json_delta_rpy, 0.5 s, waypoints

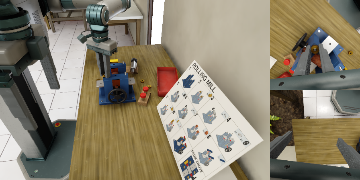R 368 -477 1139, 0 0 -100, 0 100 0, 128. L 443 -105 979, 0 0 -100, -85 53 0, 22. Base. Camera 593 -789 1424, -1 79 -62, 100 2 0

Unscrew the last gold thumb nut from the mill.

{"right": {"position": {"x": 0.2, "y": 0.0, "z": -0.1}}, "left": {"position": {"x": 0.1, "y": -0.1, "z": 0.8}, "rotation": {"roll": -0.1, "pitch": 0.1, "yaw": -63.8}, "grip": 0.29}}
